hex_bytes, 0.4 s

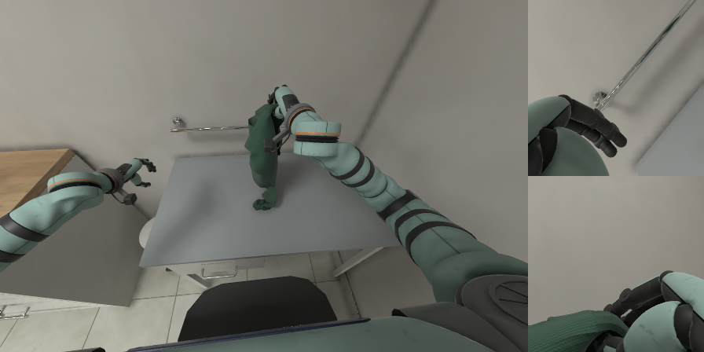R 30 243 437, -21 67 72, -15 -75 65, 2, tips 17 34 103, 22 49 105, 4 48 105. L -365 438 360, 3 94 34, -7 35 -94, 35, tips 13 -16 104, 18 -63 106, 3 -63 105. Base. Head -6 49. Camera 882, 0 77 64, 100 0 0

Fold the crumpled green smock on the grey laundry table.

89EA2B65564D90972FFE8800800800800800800800800800800800800800800800920800800800800800800800800800800800800800800
